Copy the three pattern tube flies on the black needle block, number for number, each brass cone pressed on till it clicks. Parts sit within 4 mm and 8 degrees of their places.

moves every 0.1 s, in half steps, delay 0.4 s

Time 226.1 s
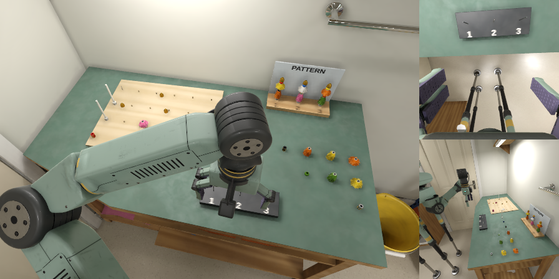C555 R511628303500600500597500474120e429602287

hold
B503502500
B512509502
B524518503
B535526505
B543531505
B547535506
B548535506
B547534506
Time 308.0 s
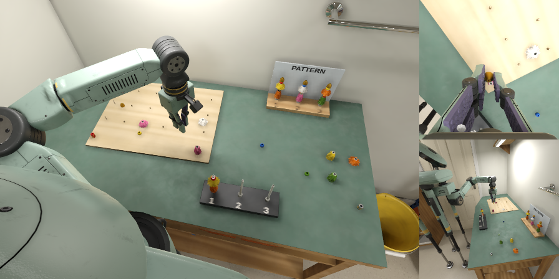C555 R478652372500600501569500573013e402599324

R534484441498540501500
R532484442498538501500
R534484441498538499500
R533486439498538499500
R533486439500540500500
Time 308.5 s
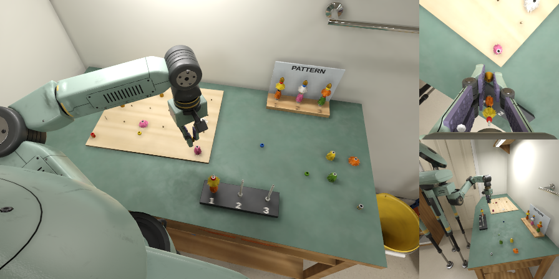C555 R486647356500600501590500544013e403598324

R530488442500538500500
R528492449498538501500
R524498458498536501500e522500521
R517504471498530501500
R510506483499522498500
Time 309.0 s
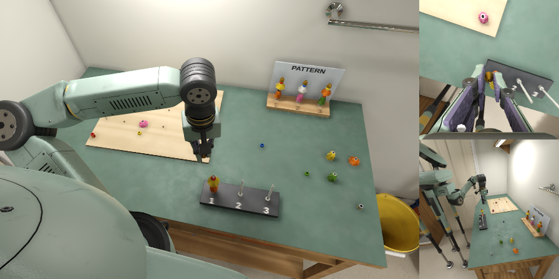C555 R494643341500600500599500513013e407597329

R504504491499512498500
hold
R500500500
hold
R501502502
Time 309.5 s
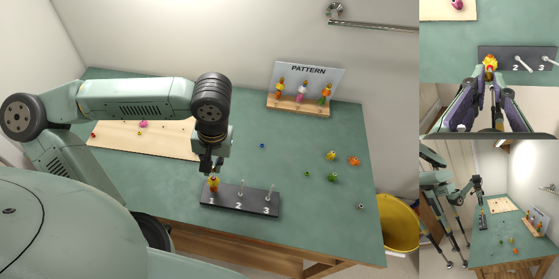C555 R501643330500600500598500479013e412598334

R500510500
R500520500
R500524500
R500522500
R500516500
R500510500
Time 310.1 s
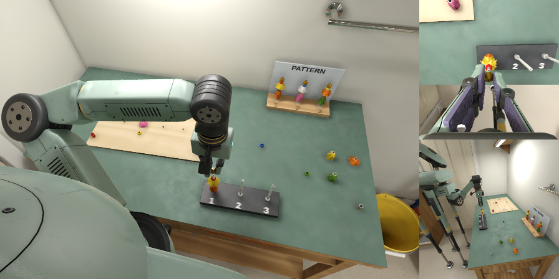C555 R501644329500600500598500478013e412599334

R500510500
R500510500
hold
R500502500
hold
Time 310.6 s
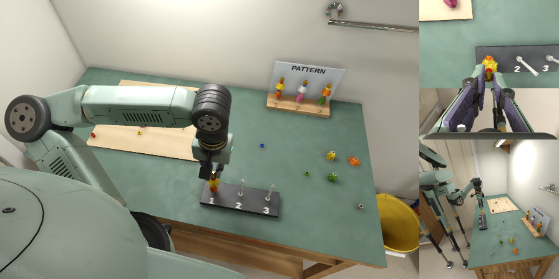C555 R501649329500600500598500478013e412601335

hold
R500506500
R500510500
R500514500
R500514500
R500514500
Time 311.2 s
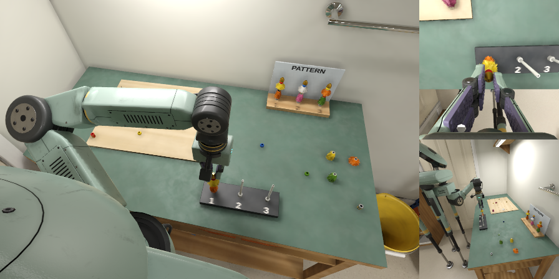C555 R501650329500600500598500478013e411602335

R500512500
R500504500
R500496500
R500492500
R500492500
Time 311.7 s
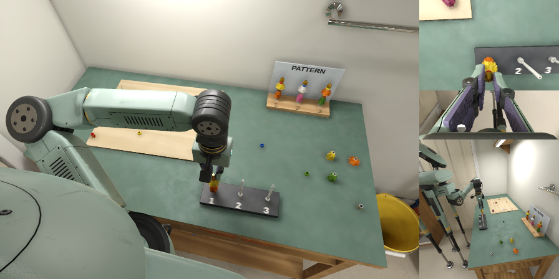C555 R501652329500600501598500478013e411602336

hold
hold
hold
R500502500
R500506500
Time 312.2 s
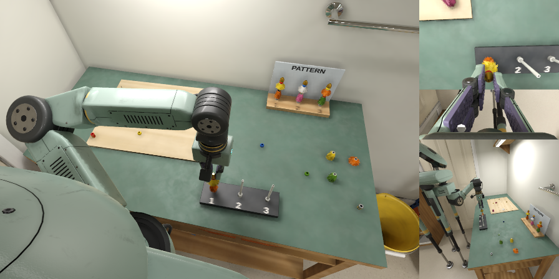C555 R501651329500600500598500478013e412602336

R500508500
hold
R500502500
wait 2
R500502500500500500514
hold
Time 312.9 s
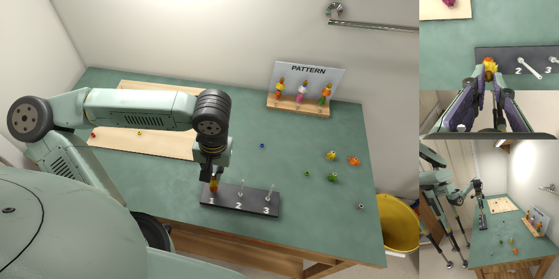C555 R501652329500600500598500478013e411603336

hold
hold
hold
hold
hold
hold
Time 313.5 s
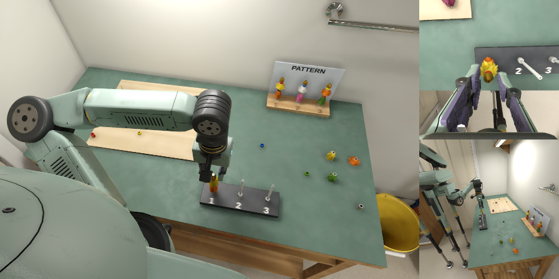C555 R501652329500600500598500478027e411603336

R500480500e500484494
R499462504500500500508
R492456523
R483468546
R474500571
R469534585
R466556590e478540494
R468562589e479514485
